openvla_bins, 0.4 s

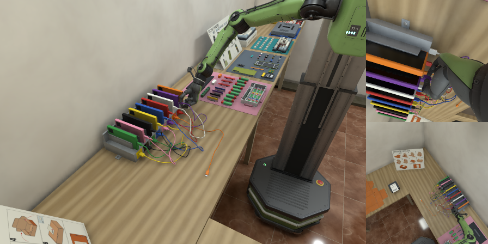R -15 -93 1226, -71 57 -41, 19 72 67, 0, tips 18 37 106, 18 59 107, 6 45 63, -10 43 56. Base. Camera 789, -2 -78 -63

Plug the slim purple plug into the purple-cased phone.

127 127 128 122 129 127 2 128 128 128 128 128 128 128 128 128 128 128 128 128 128 128
